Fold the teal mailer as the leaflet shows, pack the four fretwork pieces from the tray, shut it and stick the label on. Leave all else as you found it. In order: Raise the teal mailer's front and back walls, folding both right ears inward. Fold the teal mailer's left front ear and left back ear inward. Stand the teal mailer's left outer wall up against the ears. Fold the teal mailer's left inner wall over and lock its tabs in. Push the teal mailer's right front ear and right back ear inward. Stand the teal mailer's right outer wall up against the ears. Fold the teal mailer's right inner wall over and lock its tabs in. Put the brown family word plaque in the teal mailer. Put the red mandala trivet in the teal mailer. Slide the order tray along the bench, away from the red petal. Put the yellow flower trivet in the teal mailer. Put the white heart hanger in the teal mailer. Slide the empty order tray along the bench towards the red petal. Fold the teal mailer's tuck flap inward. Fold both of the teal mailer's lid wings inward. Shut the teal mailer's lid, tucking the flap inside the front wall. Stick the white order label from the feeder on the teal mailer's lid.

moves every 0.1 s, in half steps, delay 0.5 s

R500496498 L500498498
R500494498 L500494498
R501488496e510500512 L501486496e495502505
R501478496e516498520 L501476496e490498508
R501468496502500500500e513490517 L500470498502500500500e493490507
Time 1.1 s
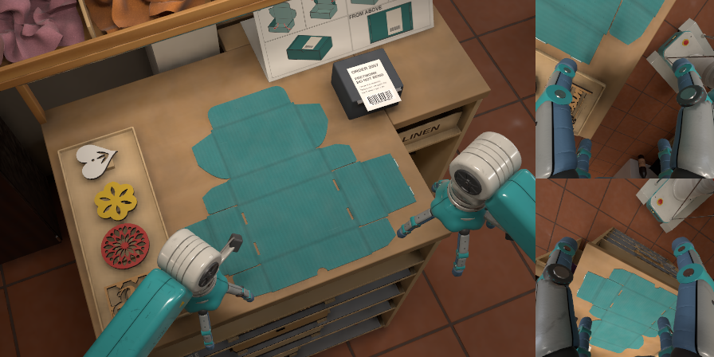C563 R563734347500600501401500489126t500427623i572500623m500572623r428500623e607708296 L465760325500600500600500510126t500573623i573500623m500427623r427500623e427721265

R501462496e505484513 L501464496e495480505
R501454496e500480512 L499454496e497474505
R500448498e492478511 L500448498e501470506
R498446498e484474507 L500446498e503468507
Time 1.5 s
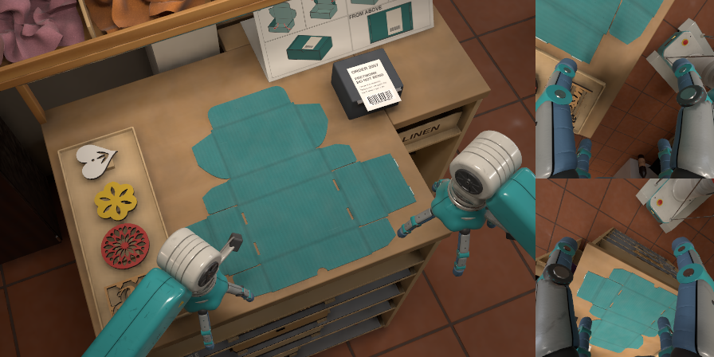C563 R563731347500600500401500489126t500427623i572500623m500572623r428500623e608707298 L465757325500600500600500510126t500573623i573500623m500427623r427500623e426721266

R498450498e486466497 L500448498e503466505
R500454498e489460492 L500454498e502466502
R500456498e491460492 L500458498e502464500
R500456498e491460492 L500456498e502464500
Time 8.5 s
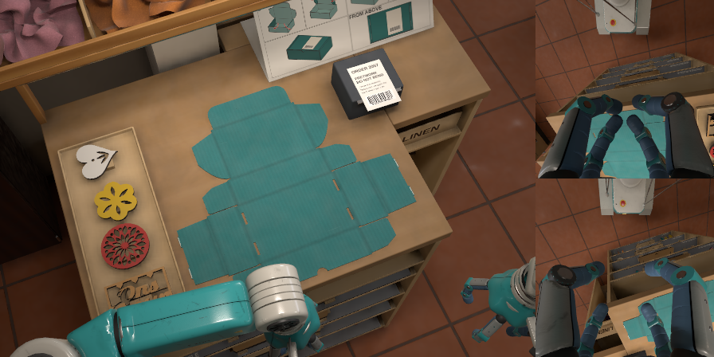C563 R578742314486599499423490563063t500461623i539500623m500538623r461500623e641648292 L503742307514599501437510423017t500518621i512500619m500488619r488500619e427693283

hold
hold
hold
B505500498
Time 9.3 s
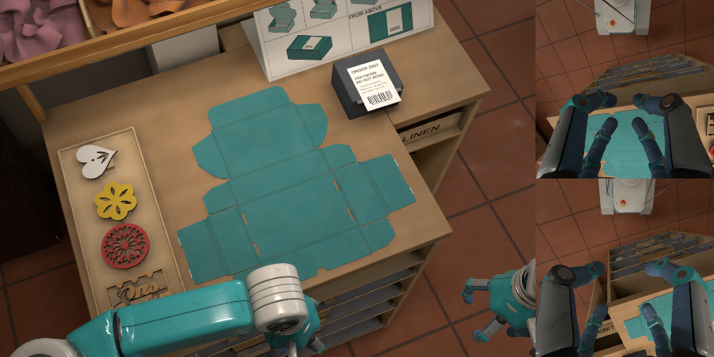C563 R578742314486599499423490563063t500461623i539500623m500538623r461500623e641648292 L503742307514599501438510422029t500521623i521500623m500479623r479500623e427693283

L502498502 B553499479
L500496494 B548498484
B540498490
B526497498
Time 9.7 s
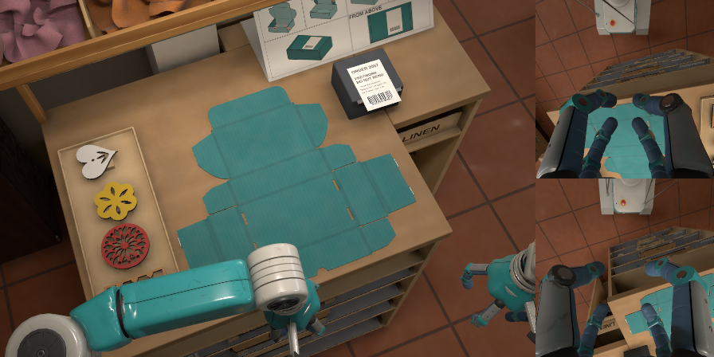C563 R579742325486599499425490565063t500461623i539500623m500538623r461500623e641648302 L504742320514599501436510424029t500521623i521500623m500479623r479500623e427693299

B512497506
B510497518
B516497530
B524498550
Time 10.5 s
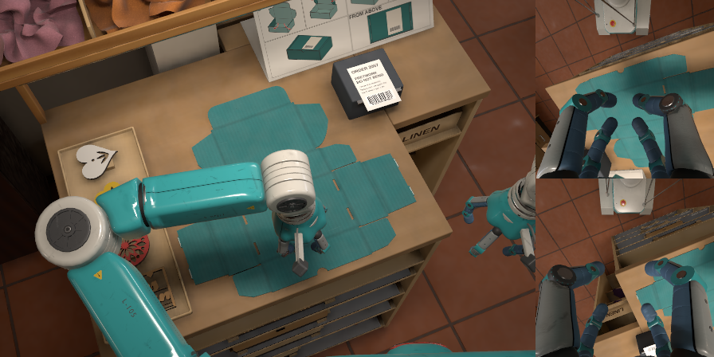C563 R581742350486599500427489568063t500461623i539500623m500538623r461500623e642647325 L506741348514599501433510427029t500521623i521500623m500479623r479500623e428693330

B527508549
B519509525
R504496495 B510511498
R507496494 L507494494
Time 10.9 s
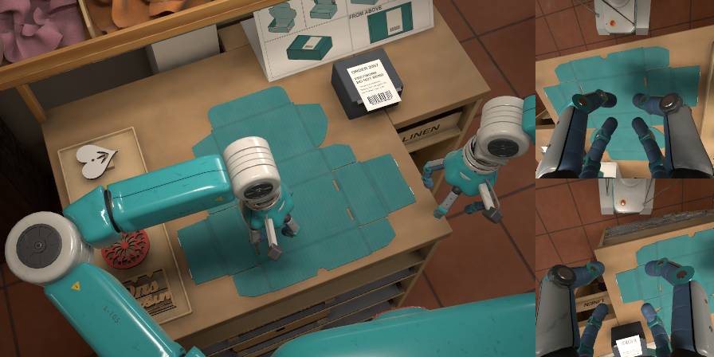C563 R563742370486599497416490553063t500461623i539500623m500538623r461500623e628648357 L490742353514599503448510415029t500521623i521500623m500479623r479500623e417693320

hold
hold
R500498500
hold
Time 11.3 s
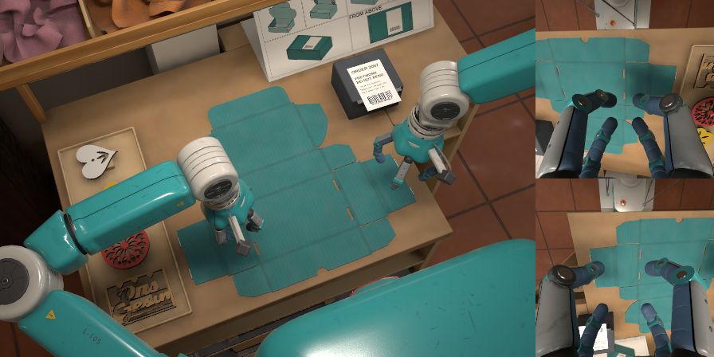C563 R550742380487599495410490542063t500461623i539500623m500538623r461500623e617648374 L480742355514599504458510410029t500521623i521500623m500479623r479500623e412693313

hold
L501498498
hold
hold
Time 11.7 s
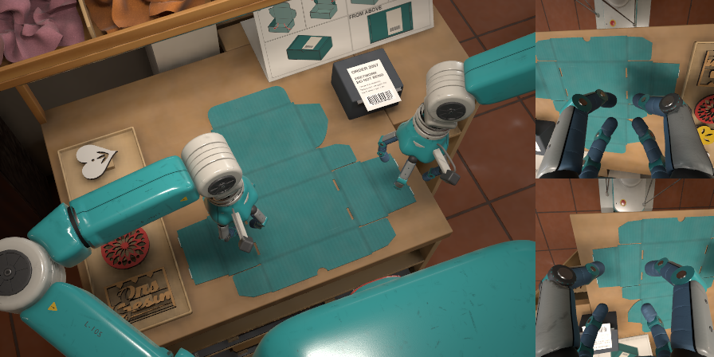C563 R552742380486599495411490544063t500461623i539500623m500538623r461500623e618648373 L481742356514599504457510410029t500521623i521500623m500479623r479500623e412693315

B500500500
Rt500496501i507500501m500505501r493500501
Rt500486503i520500501m500515503r480500501
Rt500475502i540500496m500526501r460500496
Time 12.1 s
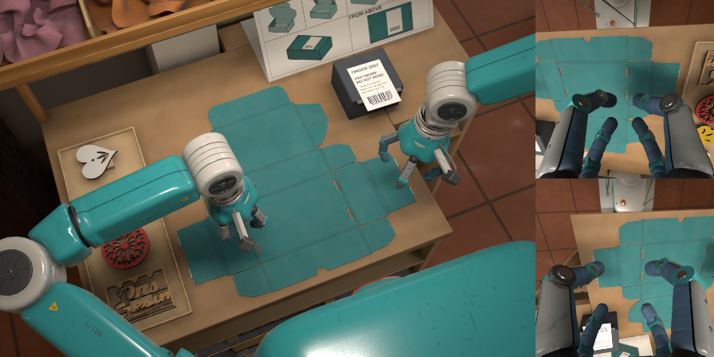C563 R552742380486599495411490544063t500461623i539500623m500538623r461500623e618648373 L481742356514599504457510410029t500521623i521500623m500479623r479500623e412693315

Rt500473499i543500490m500528499r457500490
Ri532500488m500520497r468500488
Rt500490498i517500491r483500491
Ri510500493r490500492
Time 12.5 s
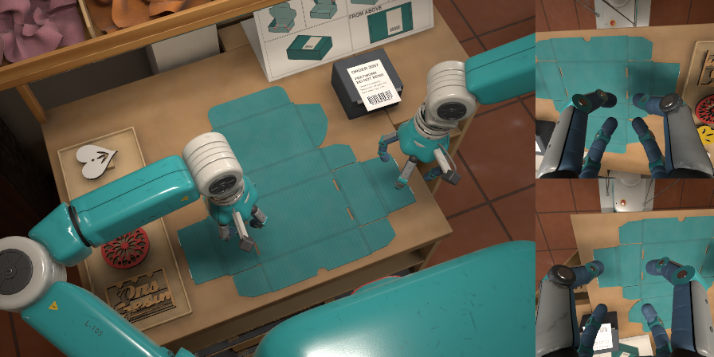C563 R552742380486599495411490544082t500452625i551500625m500548625r449500625e618648373 L481742356514599504457510410029t500521623i521500623m500479623r479500623e412693315

Ri507500494r493500494
R501498498t500503500m500497500 L502500501t500504500i504500500m500496500r496500500
R499508496500494500500t500512500m500488500 L519526519499498504500t500513500i513500500m500487500r487500500
R500520494503488499500m500488500 L538558543497498509500t500520500i520500500m500480500r480500500
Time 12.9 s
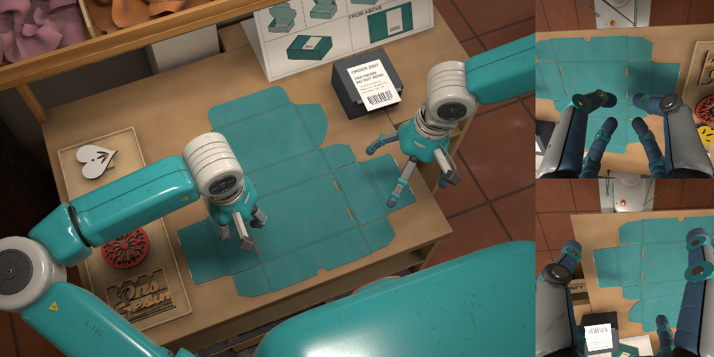C563 R552742380486599495411490544126t500429624i589500614m500571624r411500614e618648373 L481742356514599504457510410029t500521623i521500623m500479623r479500623e412693315

R500526494503486499500t500510499m500489499 L547572554495498513500t500524500i525500500m500475500r475500500
R500526494502484501500t500507500m500489500 L547574554495498513500t500525500i527500500m500473500r473500500
R499526491503484499500t500506500m500488500 L547574554498496512500
R499526491503486499500t500505500m500488500 L546572550499496510500
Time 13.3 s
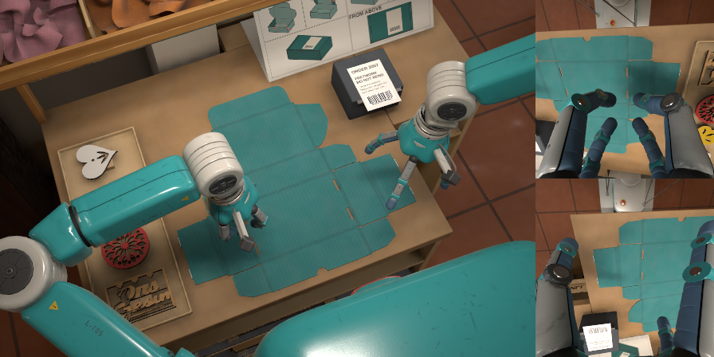C563 R552743379487599495410490542121t500432624i593500612m500567624r408500612e618648374 L482744357513599504457509410038t500526623i525500623m500475623r475500623e414694318

R500526494503486499500t500506500m500488498 L535564533499498508500
R501526492501484498500t500507500m500488494 L520554515
R499524491503484499500t500508500m500488491e478508507 L513550505
R499524491502484501500t500508499m500488490e477504505 L514548503
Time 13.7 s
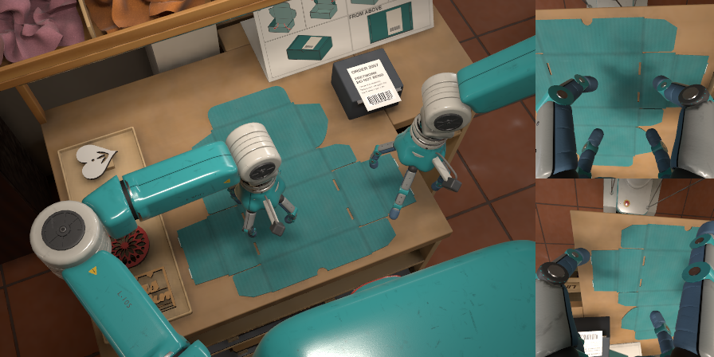C563 R552749378488599495406490531095t500444624i592500612m500552623r408500612e614650376 L492761369503600500459502409097t500555623i555500623m500445623r445500623e428703333

R499526491502484501500t500508497m500489494e478510507 L516548503
R501526492503486499500t500509494m500489497 L514548503
R500526494503486499500t500511491m500493499 L508540501
R498524493503484499500t500512491m500495499 L503530499
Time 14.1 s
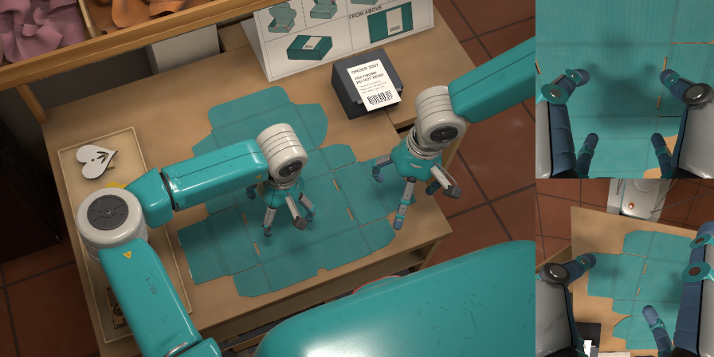C563 R552756377490599496402491518067t500454623i592500612m500534616r408500612e610653378 L498776375499600500460500409103t500558623i559500623m500442623r442500623e436710338

R499524491503484499500t500510494e487522514 L503522499
R501526492503486499500t500507497e493528519 L501522498
R500526494501486498500t500505499 L498514499
R500526494503484499500t500500501
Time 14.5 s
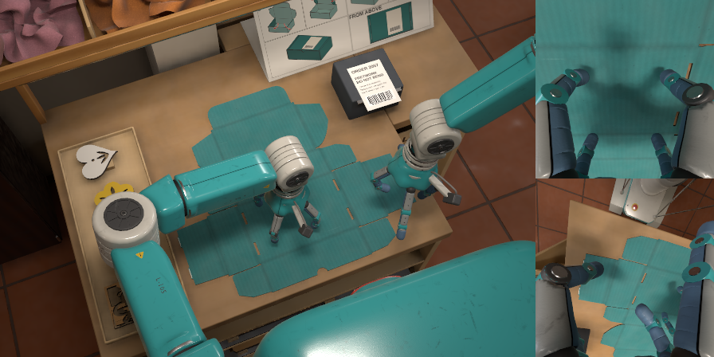C563 R551762376490599496401491508046t500464617i592500612m500524612r408500612e605655380 L500785375499600500460500409103t500558623i559500623m500441623r441500623e439717339

R498526495502484501500 L498512499499500502500i500500501
R498528493500486500500t500503500
R499526496503486499500t500504499
R500526494503486499500e486522510 Lr500500501
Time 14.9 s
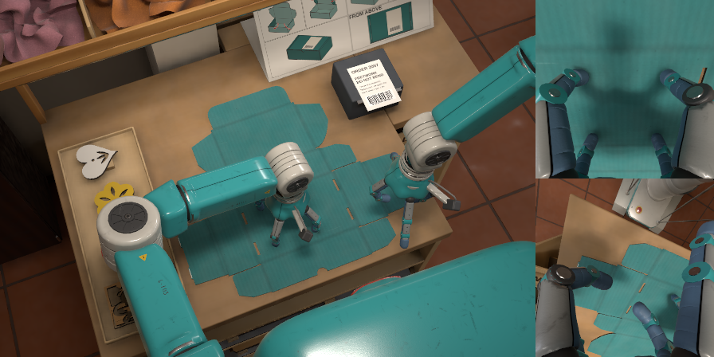C563 R551768374492600496400492497033t500475611i592500612m500522611r408500612e603660383 L501788375501600500459501409104t500558623i559500622m500441623r441500623e439719339

R500526494503486499500e497534516 Lm500500501
R499526496503484499500e495532515
R498526495503484499500 Li500500502
R498526495501484498500
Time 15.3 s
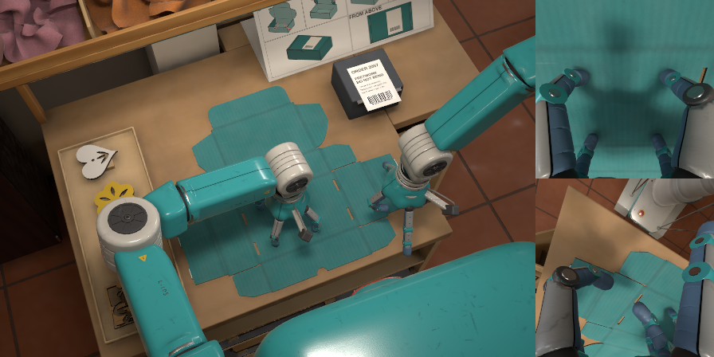C563 R551774373493600497401493485031t500477612i592500612m500522611r408500612e598664385 L501788375501600500459500409104t500559623i559500623m500441623r441500623e439719339

R499526496501484498500 Lm500499500
R499524496502486501500 Lr499500500
R499514496502492501500
R501504498
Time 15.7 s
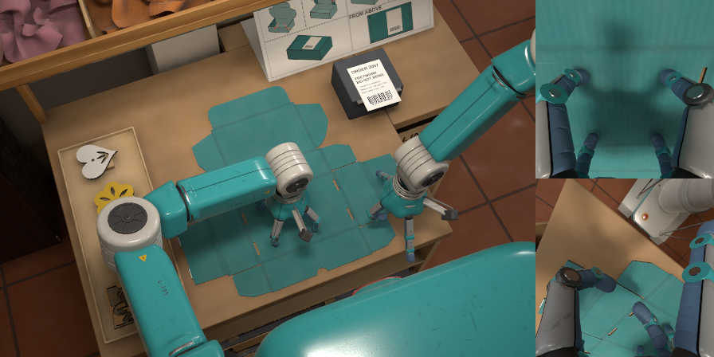C563 R551781371494600498404494474030t500478611i592500612m500522611r408500612e596670388 L501788375501600501459501409104t500559623i559500623m500442623r442500623e439718339

hold
hold
R500498500 Li501500500
R500500500
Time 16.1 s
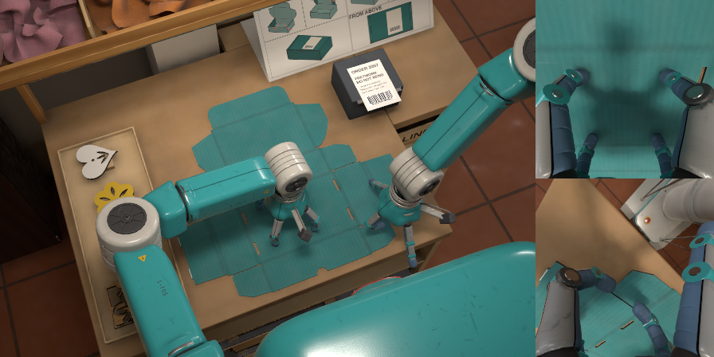C563 R551786370495600498407495464030t500478611i592500612m500522611r408500612e593674389 L501788375501600500459501409104t500559623i559500624m500441624r442500623e439718339

R498506499 L501518498m500500499r498500500
R497512501 L501522498
R496514501 L498526499m500501500
R495516502 L498530499i501500501
R495516502 L498532499r499500501
R497516503
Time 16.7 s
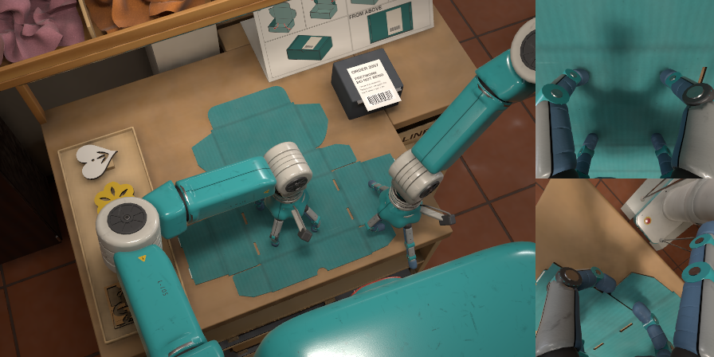C563 R550787370495600498407495465030t500478611i592500612m500522611r408500612e593675389 L501788375501600500459501409104t500559623i559500623m500441623r442500623e439719339

R501496503 L499500502500500500500i500500501r500500501
Rr496500496
R499494502r496500497
hold
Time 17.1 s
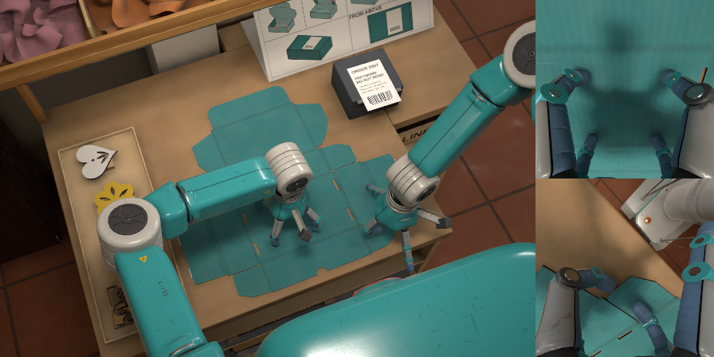C563 R550790370495600498407495465030t500478611i592500612m500522611r408500612e591679390 L501788375501600500459501409104t500559623i559500623m500441623r441500623e440719339

Lr501500500
Rr499500499 L501504498
R501502498 L501510498i499500500r502500500
R501506498 L501514498
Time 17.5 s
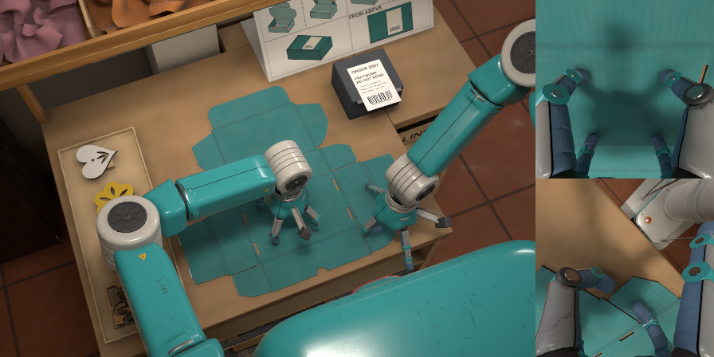C563 R550790370495600498407495465029t500479611i592500612m500522611r406500611e591678390 L501788376501600500459500409103t500558623i559500623m500442623r441500623e439718339

Li499500500
Lr503500501
Lt500499500
Lr504500501
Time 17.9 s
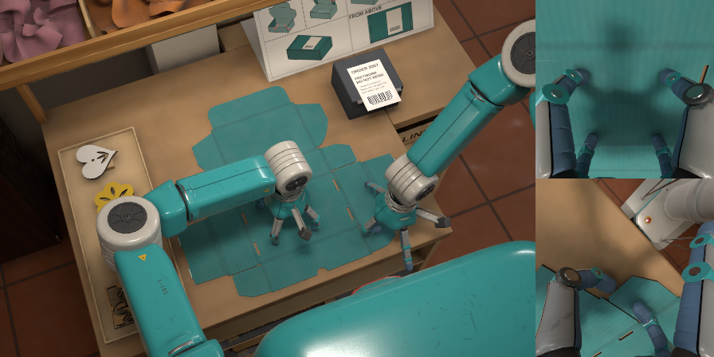C563 R549790370495600498407495465029t500479611i592500612m500522611r404500609e591679390 L501788376501600500459501409103t500559623i559500623m500442623r440500623e439718339

hold
R501504503m500500501
R501506503 Lr505500501
hold
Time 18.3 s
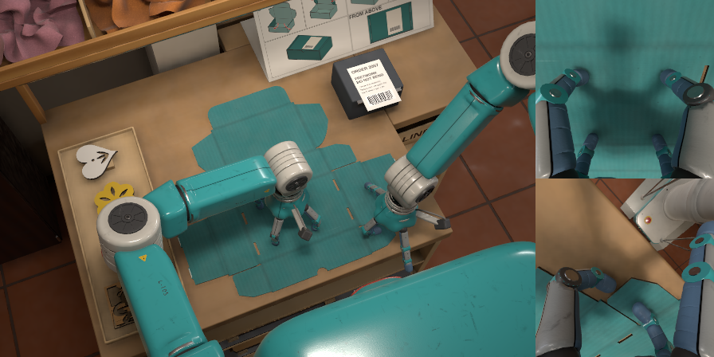C563 R549791370495600498407495465029t500479611i592500612m500521611r404500609e591679390 L501788376501600500459501409103t500559623i559500623m500442623r440500623e440719339

Rm500501502 Li498500501
Lr506500501
Rt500499500
R500504500m500501503
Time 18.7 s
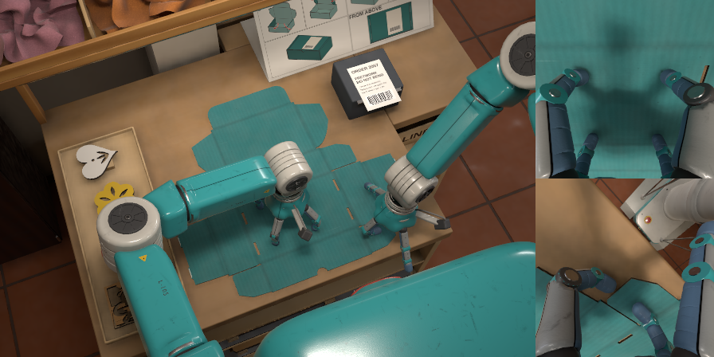C563 R549791370495600498407494464029t500479611i592500612m500521610r404500609e591679390 L501788376501600500459501409103t500559623i559500623m500442623r440500623e440719339

R494506498 Lt500498501
R488506498m500502503 Lr507500502
R486506497t500500501m500504504 Li498500502
R482506496m500506504
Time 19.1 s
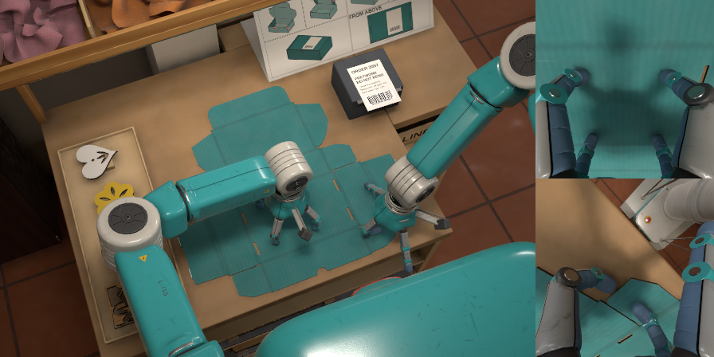C563 R549791370495600498407494464029t500479611i592500612m500521610r404500609e591679390 L501788376501600500459501409103t500559623i559500623m500442623r440500623e440719339

R483506494m500508505 Lr508500501
R481504493m500509505 Li498500501
R485496495t500503501m500509505
R489490496499498504500t500505501m500509505 Lr509500501
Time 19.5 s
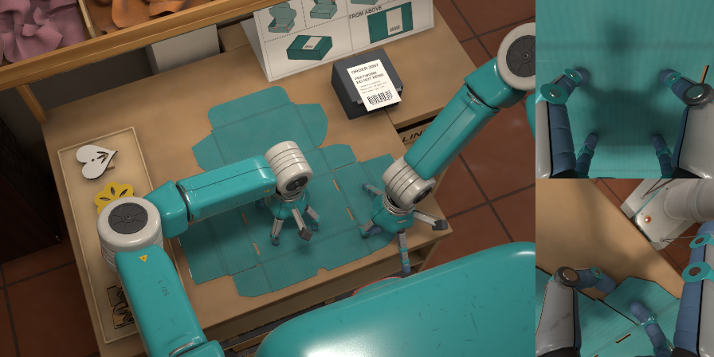C563 R548791370495600498407495465026t500478610i592500612m500517609r404500608e589680390 L501788376501600500459501409103t500558623i559500623m500442623r440500623e440718339

R491488497497498509500t500508499 Li497500501
R492486497493498514500t500509497m500501500
R492486497492500516500t500511496m500496498
R492484497494500517500t500512495m500495497 Lr510500501
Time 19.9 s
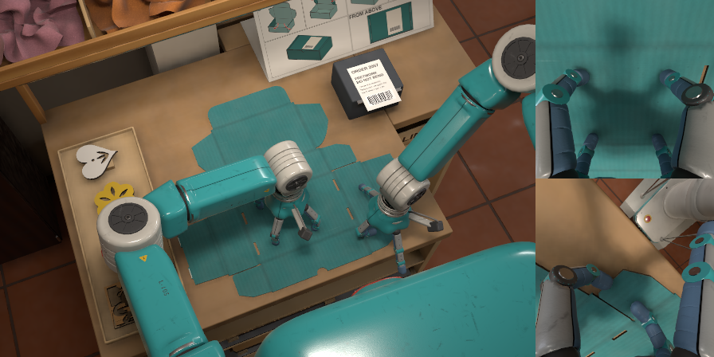C563 R546790369496600499406496465035t500473613i592500612m500521612r404500608e588680389 L501788376501600500459500409103t500558624i558500623m500442623r440500623e439719339

R491484497493500519500t500513494e532496505
R491484497493500519500t500513493 Lt500499499r508500501
R489484496493500521500t500514492
R494486500492500518500t500504497
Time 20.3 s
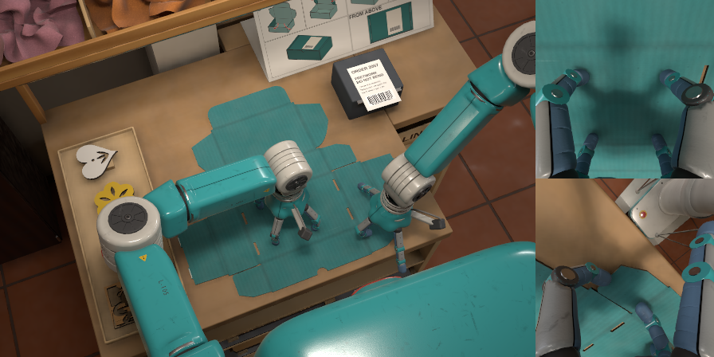C563 R546788369488599495407487465040t500472615i592500612m500525614r404500608e593679391 L501788376501600500459500409103t500558624i558500623m500442623r441500623e439719339

R497486501492500516500t500495502 Li497500500
R498486499494500517500 Lt500501501r507500502
R496486499493500519500t500495502
R496486499492500516500 Li497500501r507500502
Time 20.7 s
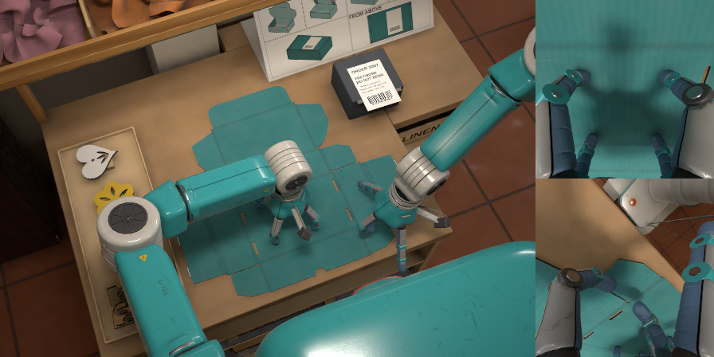C563 R544785368475596491410473466024t500484609i592500612m500522612r404500608e601679392 L501788376502600500459501409102t500557623i558500623m500442623r443500623e440718339

R494486498495500515500 Lt500501500
R492484497495500513500
R494484498495500513500
R492484497495500513500 Lt500501500r506500501
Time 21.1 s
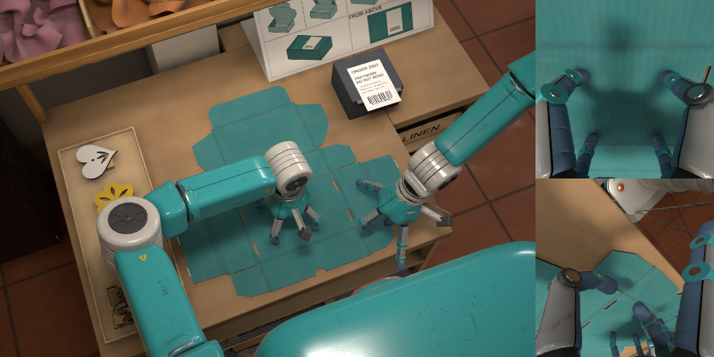C563 R543782368461591485415458468030t500479611i593500612m500522612r404500608e610680392 L501788376501600500459500409102t500557623i558500623m500442623r442500623e440718339

R487484495494500513500
R481482493494500511500
R477484492497500508500
R477490492
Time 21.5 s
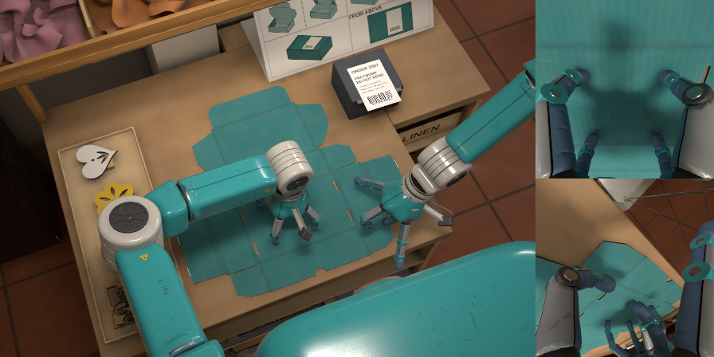C563 R542779367453586482419450469030t500478611i593500612m500522612r404500608e615681392 L501788376501600500459501409102t500558623i558500623m500442623r442500623e440718339

R475494491
R474498491
R477502492501500498500
R487502495502500494500 Lt500501499i497500502
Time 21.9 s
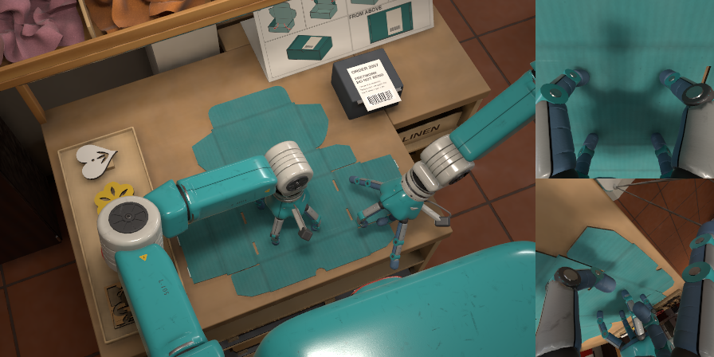C563 R538776366446582479424443471030t500478611i593500612m500522612r404500608e617682392 L501788376501600500459501409103t500558623i558500623m500442623r442500623e440718339

R509498505505500487500
R530496512509500480500 Lt500501500
R537496515510500478500 Lt500500501r505500501
R537494521508500477500
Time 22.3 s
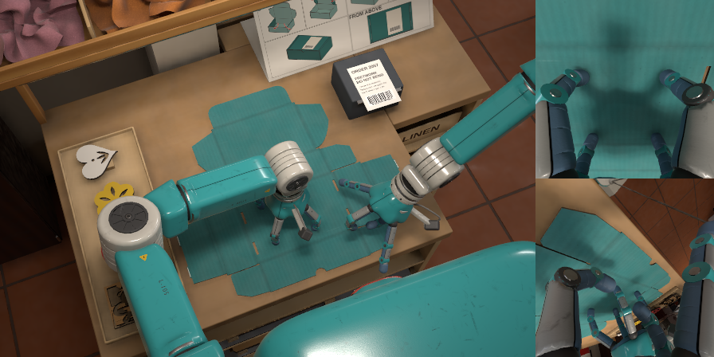C563 R533776364447582479423443471030t500478611i593500612m500522612r404500608e613684393 L501788376501600500459501409103t500558623i558500623m500442623r442500623e440718339

R532486541509500474500e493460485 Lt500499500
R527478558510500472500e502472488 Li497500501
R526474564510500470500e503478491
R519480566510498472500e491488495
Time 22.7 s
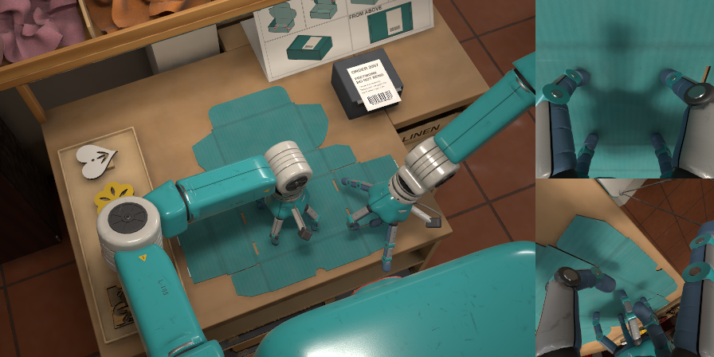C563 R537776366458589484417455468030t500478611i593500612m500522612r404500608e609677391 L501788376501600500459501409104t500559623i558500623m500442623r442500623e440718339

R499506565507500481500
R480526569504500489500
R473536571503500492500
R473536571503500492500
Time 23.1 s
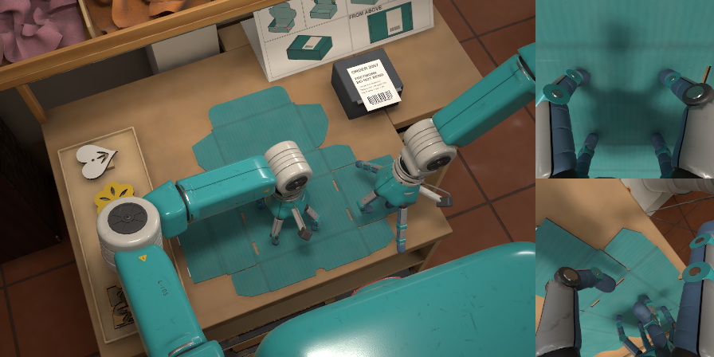C563 R544772377477597492409475465030t500478611i593500612m500522612r404500608e608670388 L501788376501600500459501409103t500558623i558500623m500442623r442500623e439718339

R473536571505500493500e458548511
R473536571505500493500e457548508 Li497500500
R473536571505500493500e459554507
R477530562504500495500e463550504
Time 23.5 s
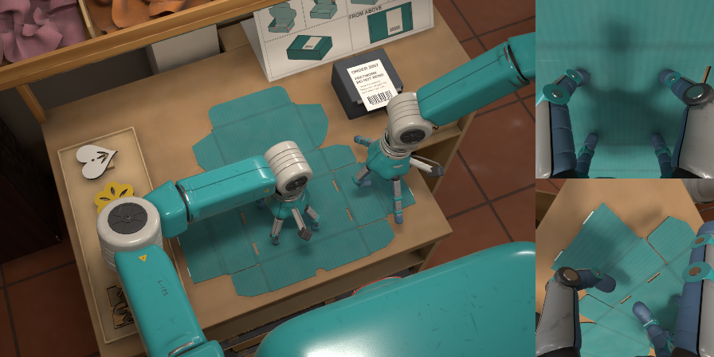C563 R542776392488599495407487464030t500478611i593500612m500522612r404500608e604676391 L501788376501600500459501409103t500558623i558500623m500442623r442500623e440718339

R486516533501500496500 L499514497i497500501
hold
hold
R500498500 Lr504500501
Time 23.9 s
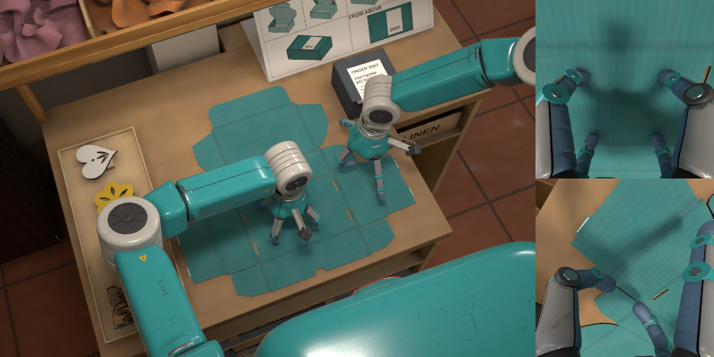C563 R536784408493600497407493464030t500478611i593500612m500522612r404500608e595688393 L501788376501600500459501409103t500558623i558500623m500442623r442500623e440718339

R499502502
R497510501 L499516497
R494520498502502501500 L499518497
R494522500 Lr504500502
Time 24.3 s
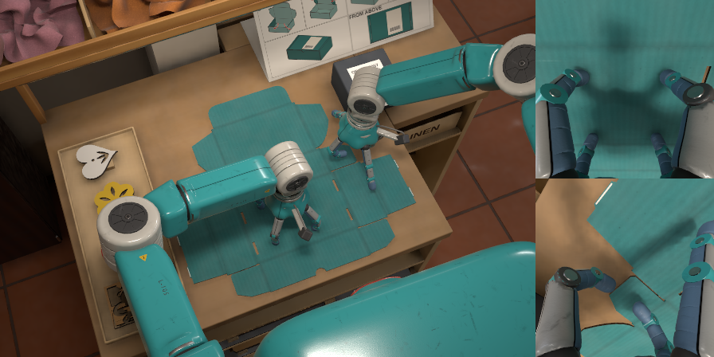C563 R534787412495600498407495464030t500478611i593500612m500522612r404500608e592691393 L501788376501600500459501409103t500558623i558500623m500442623r442500623e440719339

R496520501 Li497500502
R496512501500502500500i504500496
Ri504500497
R500506500
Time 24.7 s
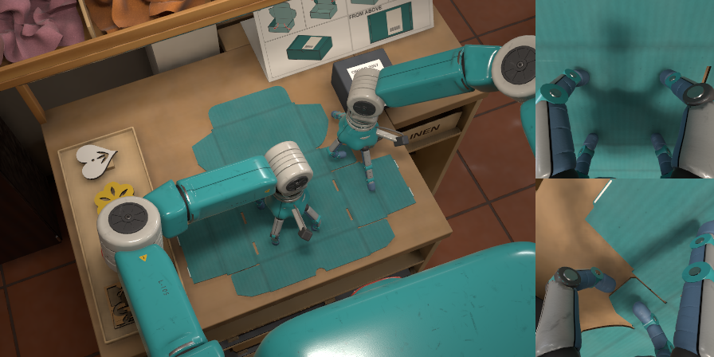C563 R534789412495600498407495465030t500478611i593500612m500522612r404500608e591693393 L501788376501600500459501409103t500558623i558500623m500442623r442500623e440719339

Ri504500496m500502502 Li498500501
R500506500500500500500i501500499
R494506498t500500501m500503503 Lr505500501
R487506495i499500501
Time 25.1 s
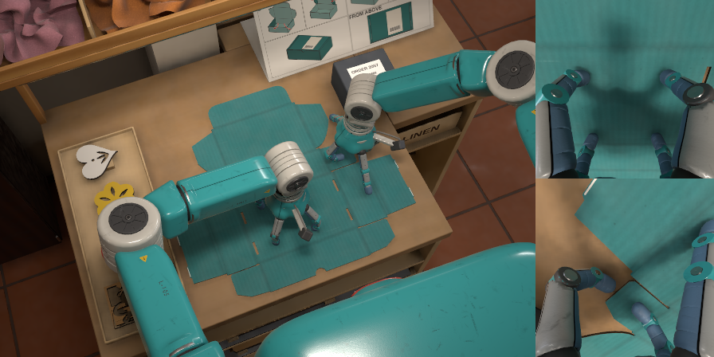C563 R533791412495600498406495465029t500478611i595500610m500520610r404500608e590695393 L501788376501600501459501409103t500558623i557500623m500442623r442500623e440719339

R483506494 Li499500501
R484506492i499500501m500505504
R482506492m500506504
R480506491m500506504
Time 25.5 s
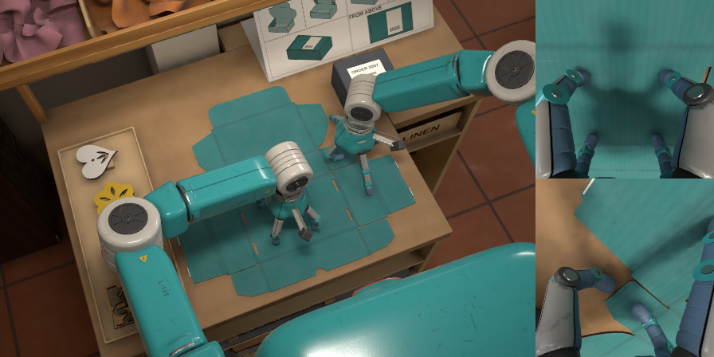C563 R532791412495600499406495465028t500478611i598500607m500519609r404500608e590695393 L501788376501600501459501409103t500558623i557500623m500442623r442500623e440719339

Rt500503501m500507504
Rt500506500 Lr505500501
Rt500505499 Li499500501
Rt500506498i499500501m500498500r501500501
